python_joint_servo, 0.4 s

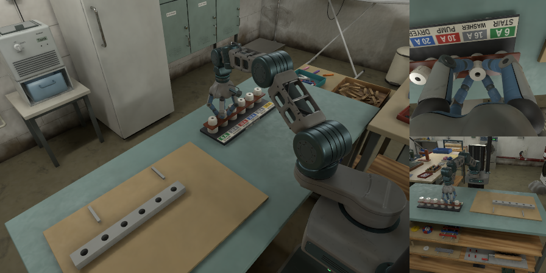R joints -10 27 53 56 0 71 -56, 714 -122 81, 0 0 -100, 78 63 0, 32, tips 0 -26 157, 26 0 158, 0 25 158, -26 0 157. Torso joints 579. Base. Camera 51 634 771, 56 -53 -64, -72 -69 -4
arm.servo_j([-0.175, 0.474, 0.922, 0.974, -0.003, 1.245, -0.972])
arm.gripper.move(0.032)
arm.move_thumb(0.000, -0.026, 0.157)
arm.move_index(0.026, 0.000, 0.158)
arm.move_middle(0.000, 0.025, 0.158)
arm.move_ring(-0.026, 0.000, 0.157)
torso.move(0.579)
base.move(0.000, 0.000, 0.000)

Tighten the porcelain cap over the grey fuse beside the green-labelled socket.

arm.servo_j([-0.247, 0.565, 0.956, 0.911, -0.002, 1.274, -0.067])
arm.gripper.move(0.017)
arm.move_thumb(0.000, -0.010, 0.150)
arm.move_index(0.000, 0.000, 0.145)
arm.move_middle(0.000, 0.000, 0.145)
arm.move_ring(-0.003, 0.000, 0.145)
